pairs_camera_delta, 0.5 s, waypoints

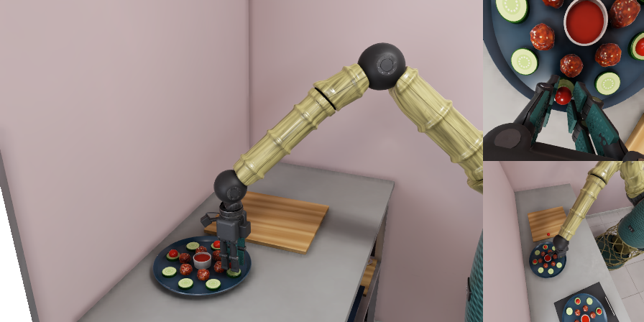R -23 276 1364, 2 91 41, 43 -38 82, 24. Base. Camera 1659, -1 -91 -41

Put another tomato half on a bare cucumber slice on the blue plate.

position x=+0 y=+13 z=+6 grip=-2 | base forward=+0 left=+0 turn_left=+0.0
